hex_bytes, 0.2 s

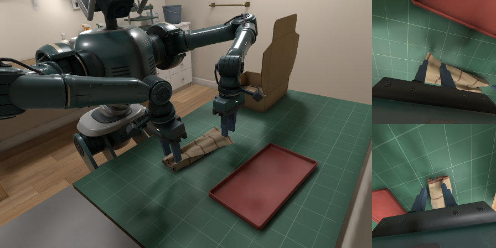R -66 414 560, 9 99 10, -69 -1 72, 36. L 112 409 670, -1 100 -1, -66 -1 -75, 30. Base. Camera 468, -3 49 87, 100 6 0

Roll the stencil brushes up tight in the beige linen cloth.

804800814800800800ABD80E81782680F812A68B96800800800
